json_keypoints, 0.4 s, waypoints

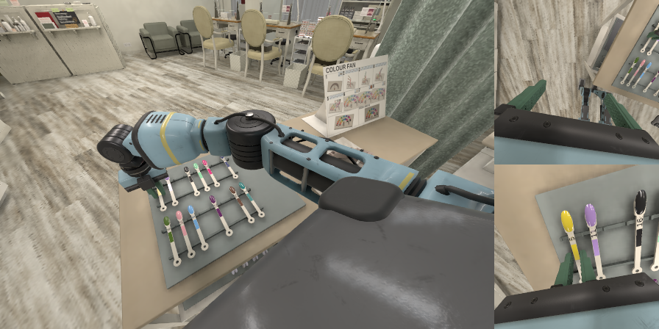R 614 0 27, 0 -2 -100, -13 -99 2, 14. L 423 287 301, 0 0 -100, 0 -100 0, 110. Base. Head -37 47. Camera 198 -48 486, 54 -41 -73, -61 -79 0
{"right": {"points": [614.1, 2.2, 147.5, 615.9, 17.2, 27.2, 611.3, -16.6, 27.7]}, "left": {"points": [422.5, 287.4, 420.6, 422.7, 222.3, 300.7, 422.6, 352.3, 300.6]}, "base": [0.0, 0.0, 0.000], "head": [-0.652, 0.820]}

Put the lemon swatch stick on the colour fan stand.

{"right": {"points": [614.2, 2.2, 151.1, 615.0, 10.2, 30.9, 612.3, -9.6, 31.2]}, "left": {"points": [422.5, 287.3, 420.5, 422.6, 222.3, 300.6, 422.6, 352.3, 300.5]}, "base": [0.0, 0.2, 0.000]}
